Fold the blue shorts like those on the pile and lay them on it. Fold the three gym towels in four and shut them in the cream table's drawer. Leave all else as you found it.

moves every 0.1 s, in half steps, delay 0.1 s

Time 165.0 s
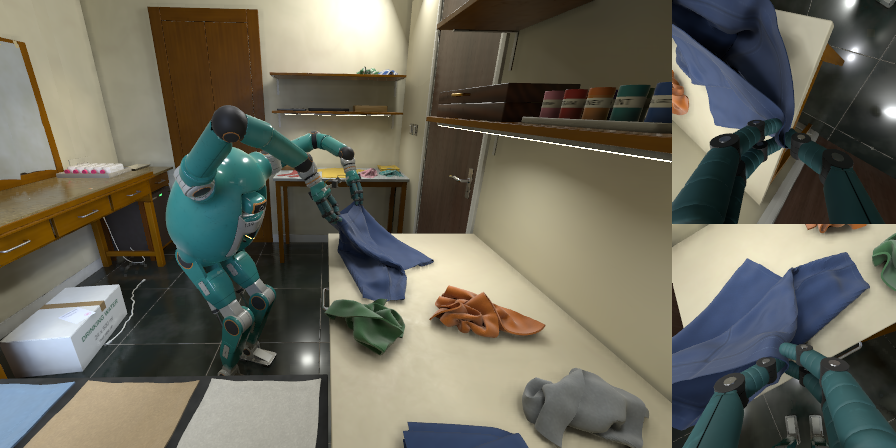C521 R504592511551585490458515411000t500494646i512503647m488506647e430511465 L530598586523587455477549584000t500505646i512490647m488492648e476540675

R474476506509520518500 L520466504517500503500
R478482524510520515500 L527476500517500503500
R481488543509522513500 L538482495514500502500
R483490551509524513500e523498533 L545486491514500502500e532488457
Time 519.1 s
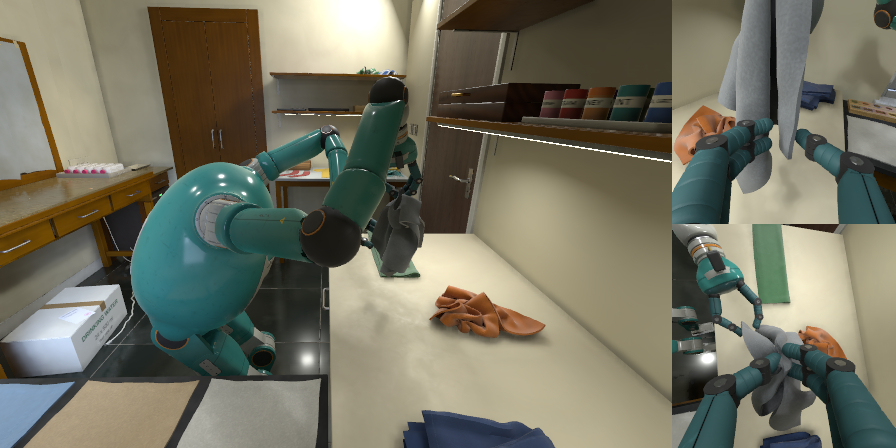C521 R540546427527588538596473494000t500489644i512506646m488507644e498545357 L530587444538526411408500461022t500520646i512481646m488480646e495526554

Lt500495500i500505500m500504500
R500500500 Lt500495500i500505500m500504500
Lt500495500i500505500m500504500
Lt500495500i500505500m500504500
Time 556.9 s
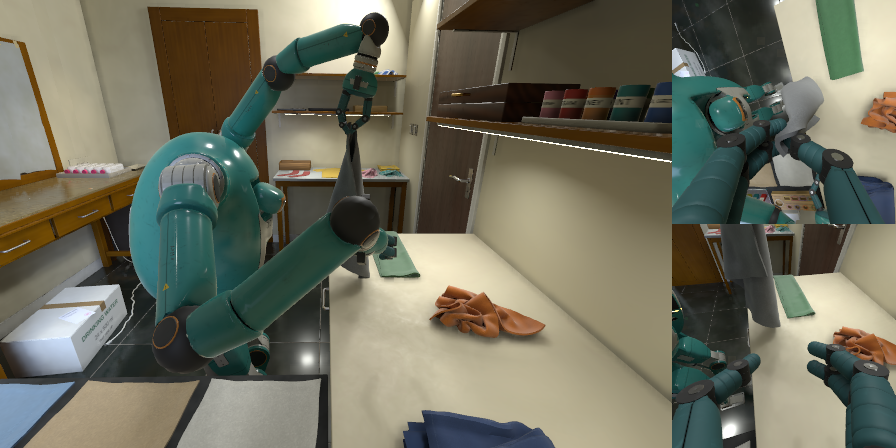C521 R519571399520558579598493481051t500465645i512534646m488533646e446580340 L510512466479597512592524469000t500504646i512495647m488499645e460477495

hold
L500500500500502500500
L502500500500506500500
L504498499500510500500
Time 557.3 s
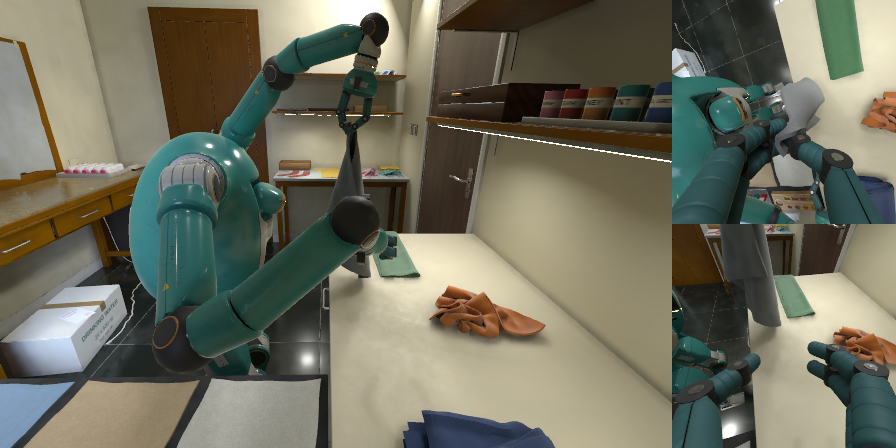C521 R519571399520558579598493481051t500465645i512534646m488533646e446580340 L510512466479597512592524469000t500504646i512495647m488499645e460477495

L506500499500512498500
L508502499500516498500e506504503
L508504499500520498500e509502507
L510506499500526498500e507502509
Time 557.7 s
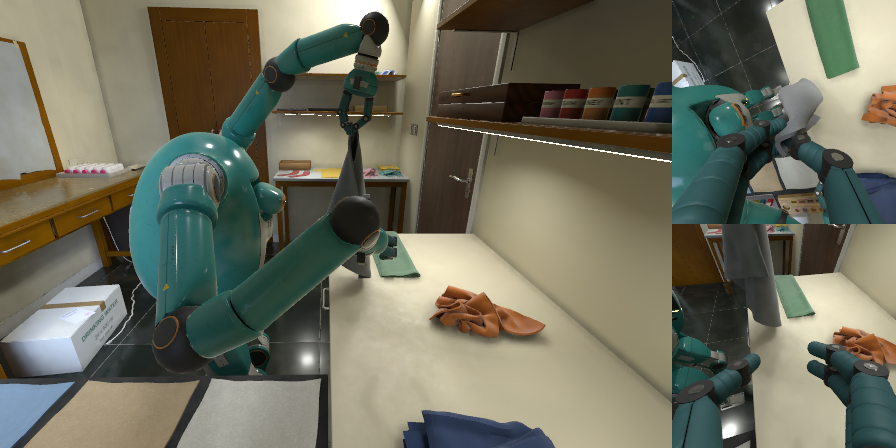C521 R519571399520558579598493481051t500465645i512534646m488533646e446580340 L511512466481597514589523460000t500504646i512495647m488499645e461478495

L510504499501530496500e503496508
L512506500501530494500e500494512
L512506500499530494500e498492512
L510506499499528496500e498492512
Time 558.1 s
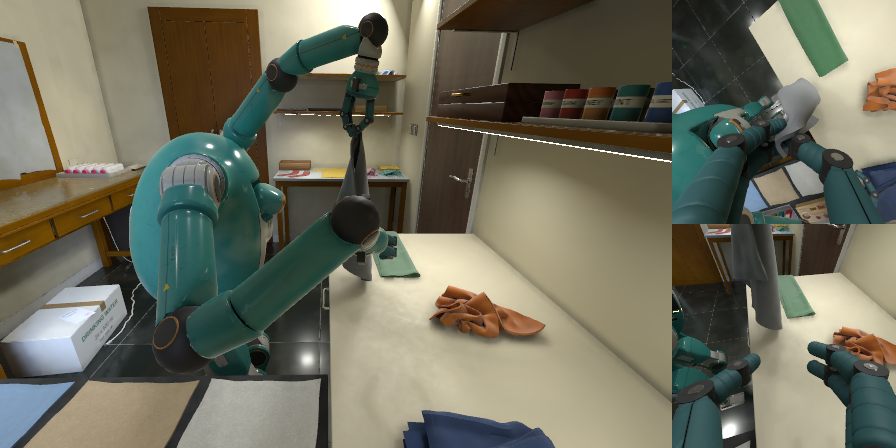C521 R519571399520558579598493481051t500465645i512534646m488533646e446580340 L513513466486598517581521445000t500504645i512495647m488499645e462478497

L508502501501522496500e501494510
L506502501501518496500e499494510
L506506499500518498500
L508502499499518496500
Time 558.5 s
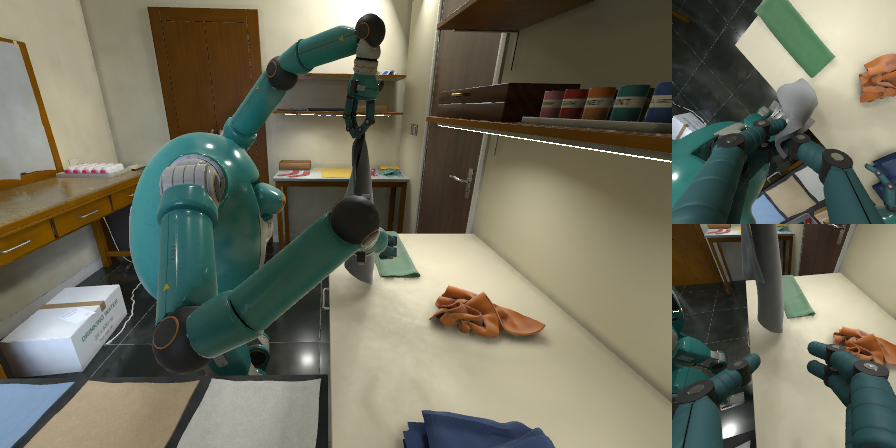C521 R518571399520558579598493481051t500465645i512534646m488533646e446580340 L516514466494598519569518429000t500504645i512495647m488498645e462476499

L506500501499518496500e502492514
L506504501501518496500
L508506501500520498500
L510504499499524496500
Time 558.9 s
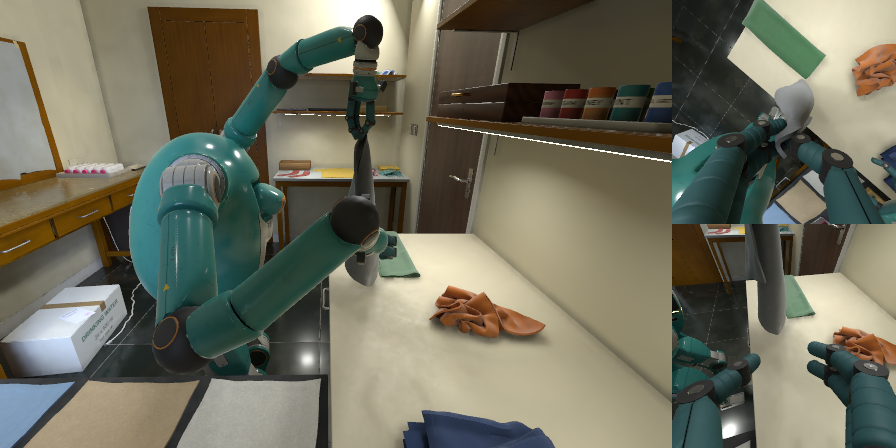C521 R518571399520558579598493481051t500465645i512534646m488533646e446580340 L517515466498598519560516422000t500504645i512495647m488498645e462475501

L510506499499530496500
L510506501501532494500
L512506502501530494500
L510504499499526496500
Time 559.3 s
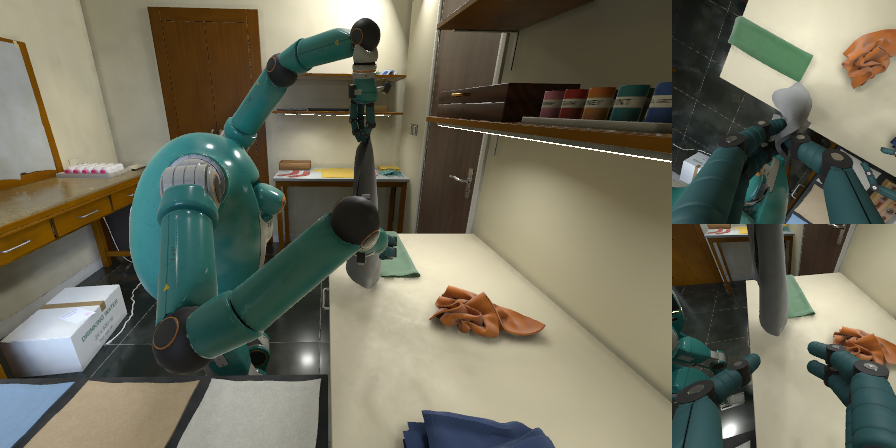C521 R519571399520558579598493481051t500465645i512534646m488533646e446580340 L520517466506598519541515410000t500504645i512495647m488498645e461474504

L508504499499524496500
L506502501499518496500
L506502501500514498500
L504502501500510498500
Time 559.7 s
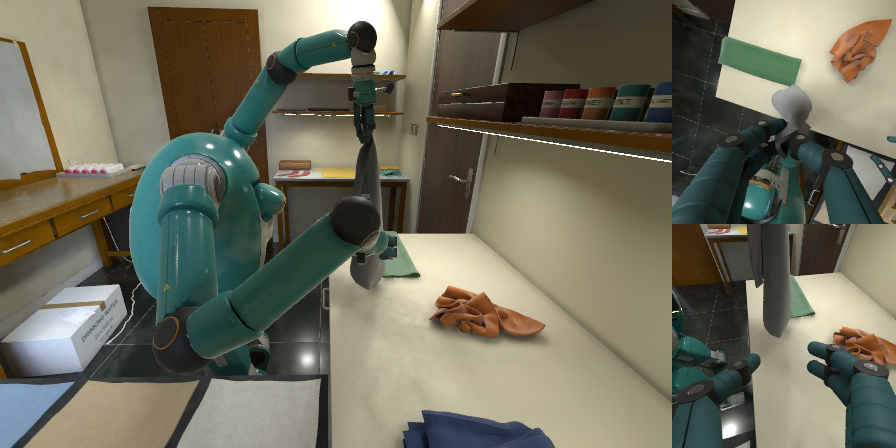C521 R519571399520558579598493481051t500465645i512534646m488533646e446580340 L522517466512598517525513404000t500504645i512495647m488498645e461472507

L502502500500506498500
L500500500500504500500
L500500500
hold
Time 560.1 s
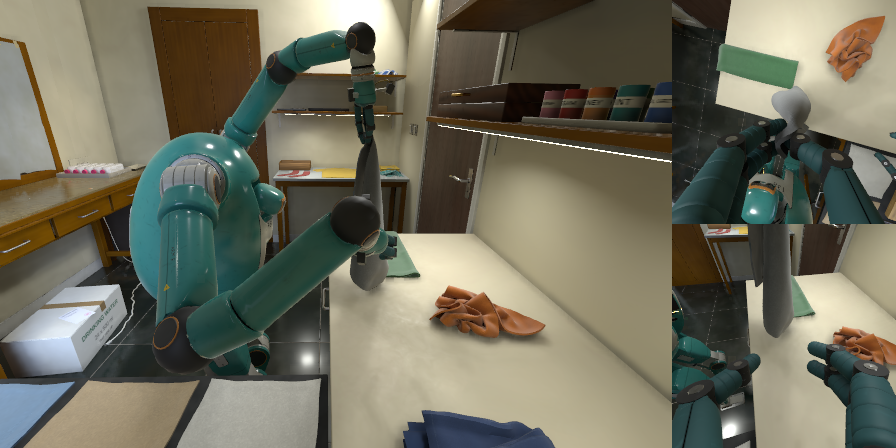C521 R519571399520558579598493481051t500465645i512534646m488533646e446580340 L522518466514598516520513403000t500504645i512495647m488498645e461472508

hold
hold
hold
hold
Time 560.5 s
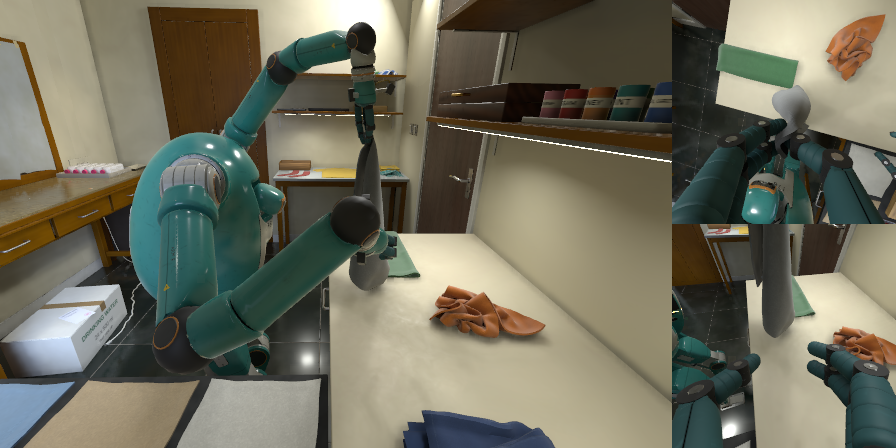C521 R519571399520558579598493481051t500465645i512534646m488533646e446580340 L522518466514598516520513403000t500504645i512495647m488498645e461472508

hold
hold
hold
hold
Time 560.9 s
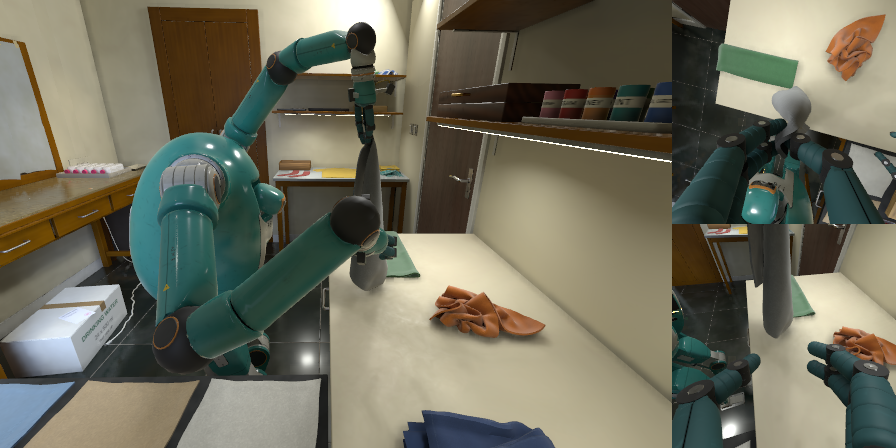C521 R519571399520558579598493481051t500465645i512534646m488533646e446580340 L522518466514598516520513403000t500504645i512495647m488498645e461472508

hold
hold
hold
hold
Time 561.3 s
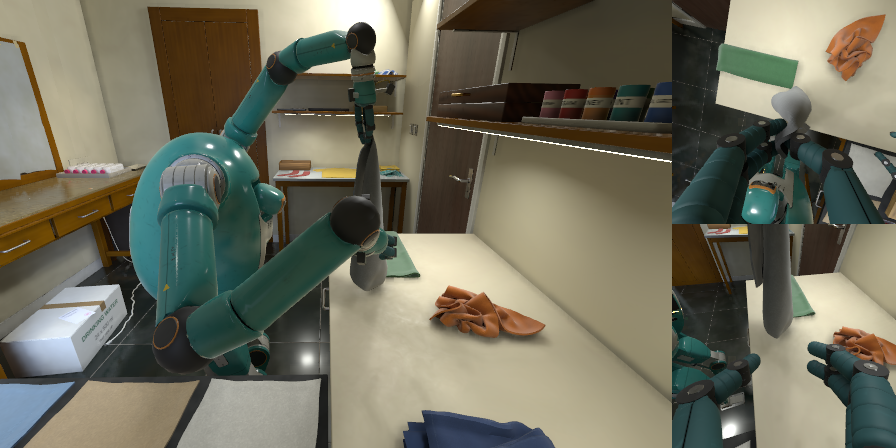C521 R519571399520558579598493481051t500465645i512534646m488533646e446580340 L522518466514598516520513403000t500504645i512495647m488498645e461472508

hold
hold
hold
hold
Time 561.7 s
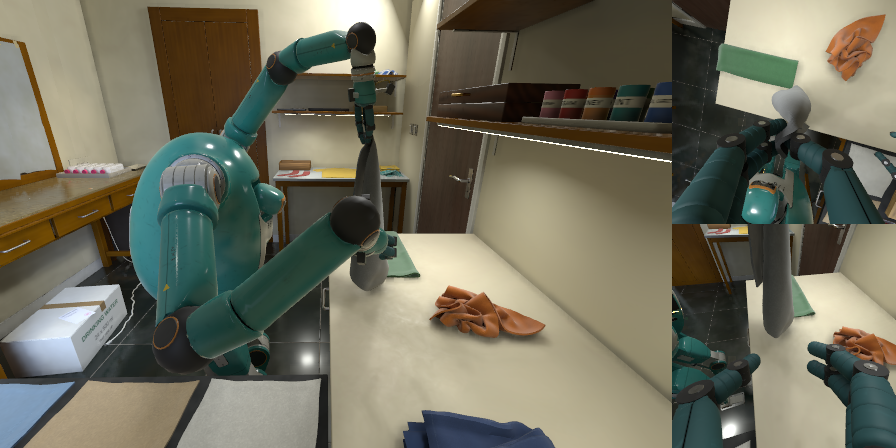C521 R519571399520558579598493481051t500465645i512534646m488533646e446580340 L522518466514598516520513403000t500504645i512495647m488498645e461472508

hold
hold
R497500508502502500500t500504500i500495500m500495500
R493498517504504501500
R489496533506504499500t500504500i500495500m500495500
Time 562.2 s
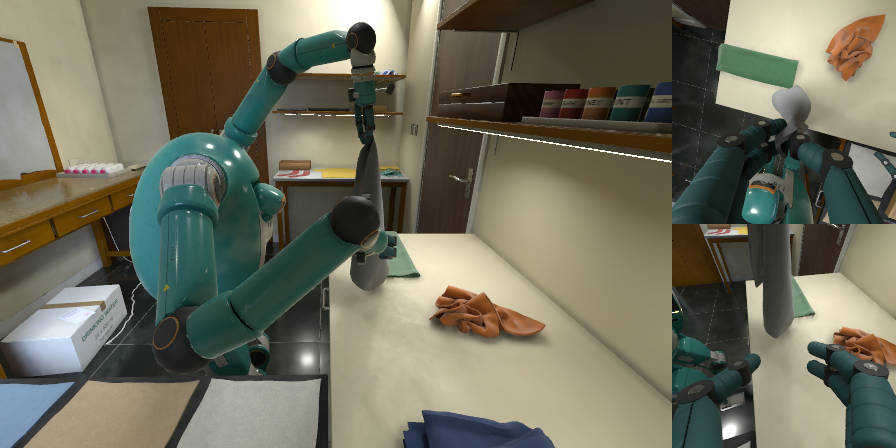C521 R518571399520557580598493480049t500466645i512533646m488532646e446580340 L522518466514598516520513403000t500504645i512495647m488498645e461472508

R485496548510506499500t500504500i500495500m500495500
R481496562512510500500t500504500i500495500m500496500
R477494571514512500500t500504500m500497500
R475492577516512498500t500507499i500495499m500495499
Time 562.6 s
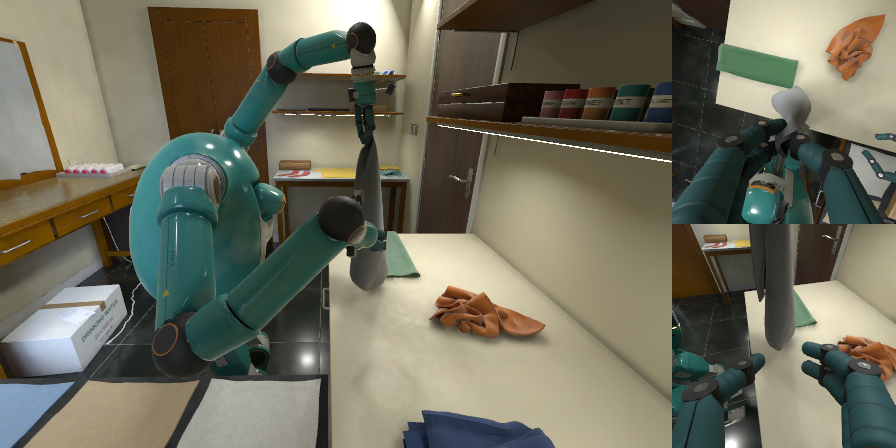C521 R515570409525552582597494475038t500471645i512527646m488526646e444584342 L522518466514598516520513403000t500504645i512495647m488498645e461472508

R474494581516512498500t500502500i500499500m500499500
R474494581516512500500t500506499i500495499m500495499
R475494575514510500500t500499501i500501501m500501501
R481494564512510498500
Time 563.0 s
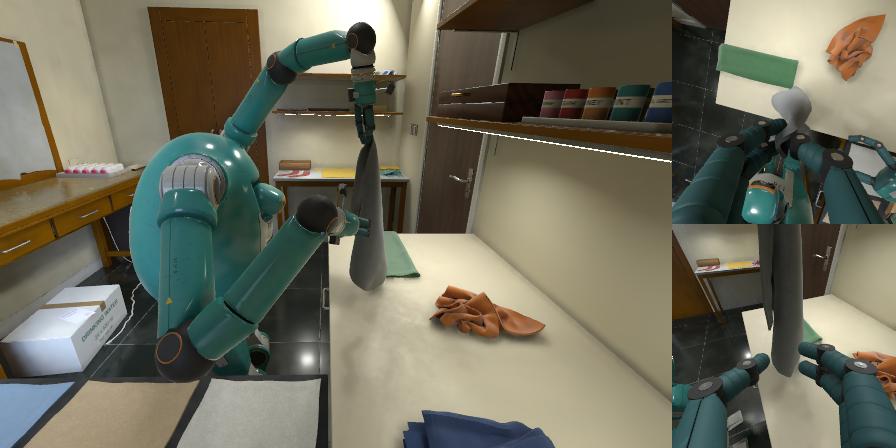C521 R510568427533542585594497465030t500476645i512523646m488523646e442591346 L522518466514598516520513403000t500504645i512495647m488498645e461472508

R484494554512508500500
R486496538508504499500
R491498523504502499500t500499500i500501500m500501500
R497498510504502501500
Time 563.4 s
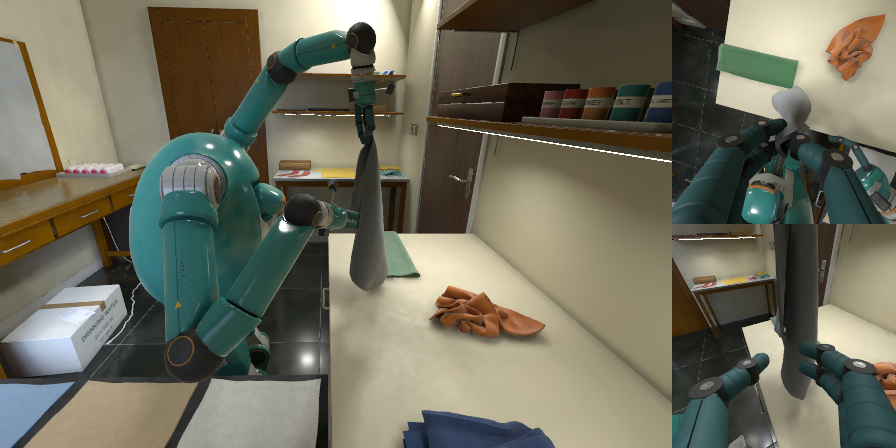C521 R507567439538535586592499460032t500475646i512524647m488524647e443595350 L522518467514598516520513403000t500504645i512495647m488498645e461472508

R500500502
R500502500500500500500
hold
hold
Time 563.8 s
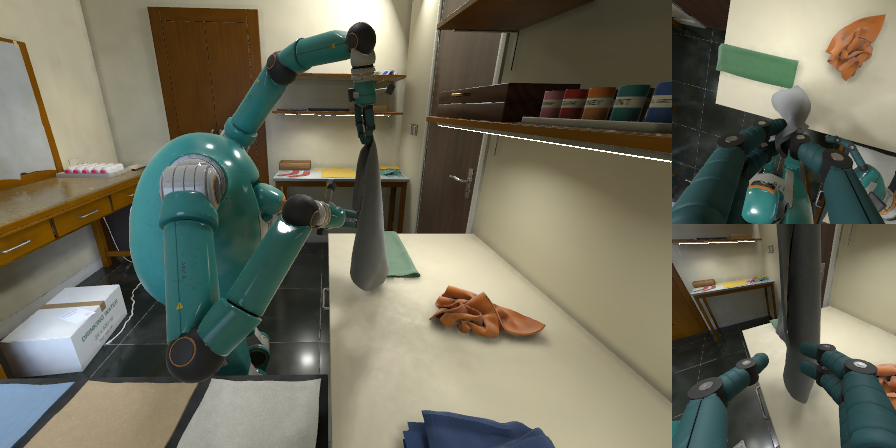C521 R506567440539534586591500459033t500474646i512525647m488525647e443596351 L522518466514598516520513403000t500504645i512495647m488498645e461472508

R503502507
R506506515
R512512526
R519516537
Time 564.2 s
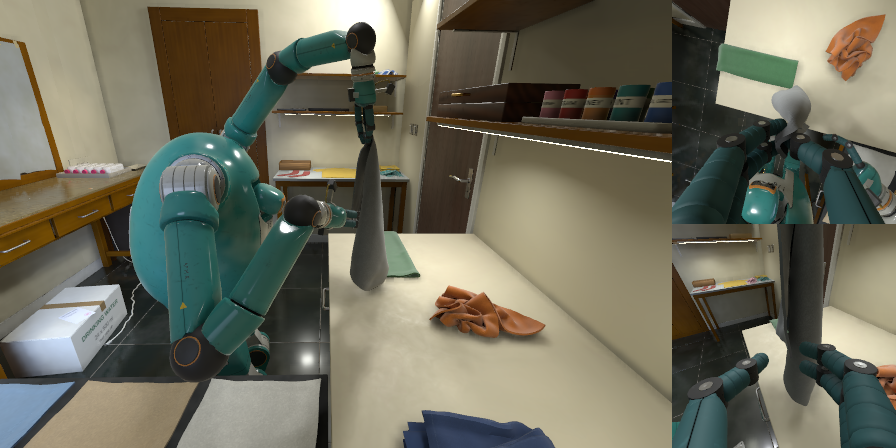C521 R507567442538534586591500459033t500474646i512525647m488525647e444596352 L522518466514598516520513403000t500504645i512495647m488498645e461472508

R524518546
R523520548
R521520548
R520516541
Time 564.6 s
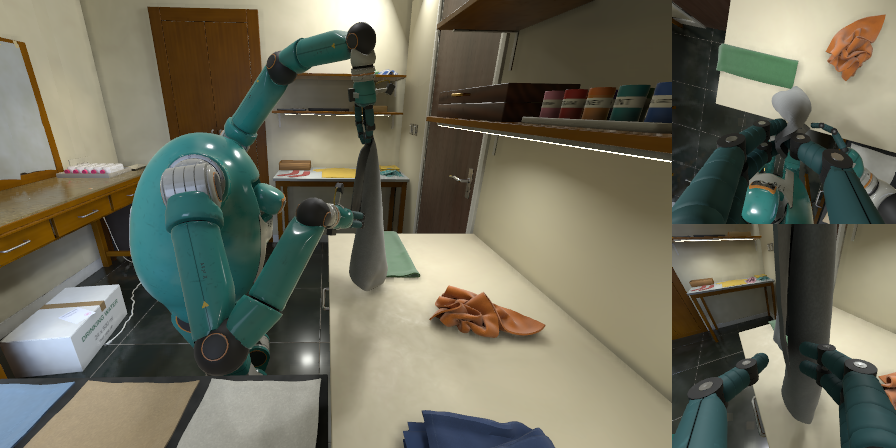C521 R512572452538534586591500459033t500474646i512525647m488525647e451599357 L522518467514598516520513403000t500504645i512495647m488498645e461472508

R514512530
R510508518
R505504509
hold
